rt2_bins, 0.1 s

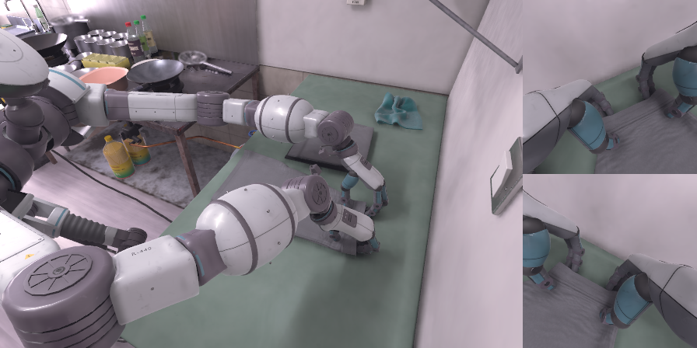R 978 -135 23, 8 19 -98, 94 -33 1, 43, tips 22 26 153, 30 88 154, 6 90 154. L 1027 -18 23, -9 -18 -98, -90 43 0, 44, tips 22 -27 153, 30 -91 154, 6 -92 154. Base. Camera 785 -590 697, -6 73 -68, 100 3 -5

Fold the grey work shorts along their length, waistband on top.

0 127 129 128 128 128 128 191 128 128 128 128 128 128 128 128 128 127 129 128 128 128 128 182 129 124 127 127 130 127 128 129 128 128 128 128
